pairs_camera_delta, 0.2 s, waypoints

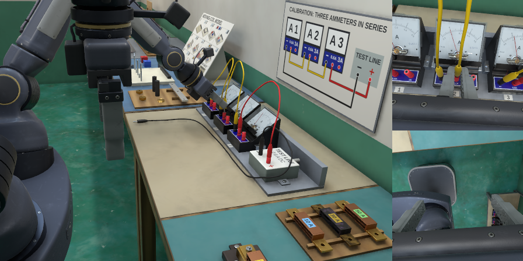R -111 -2 481, -3 91 40, 28 40 -87, 110. L 81 -84 1151, 69 55 48, 29 40 -87, 10. Base. Camera 479, 3 -91 -40

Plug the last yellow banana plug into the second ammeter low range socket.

R: position x=+1 y=+0 z=+0 rotation rx=+0.0 ry=+0.0 rz=-0.1 | L: position x=+0 y=+8 z=+3 rotation rx=-0.3 ry=-0.2 rz=+0.6 grip=-10 | base forward=+0 left=+0 turn_left=+0.0
